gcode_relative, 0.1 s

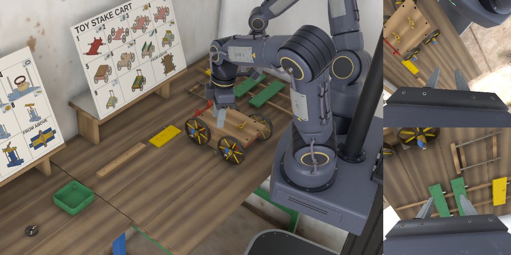R 409 -296 924, 0 1 -100, 92 -40 0, 64. L 336 178 1066, 1 0 -100, -59 81 0, 38. Base. Camera -66 1248 1967, 32 -70 -64, -89 -45 6

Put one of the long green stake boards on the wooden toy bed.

T1 G91 G1 X5.4 Y-17.8 Z-12.3 A0.0 B-0.1 C2.3 S63.9
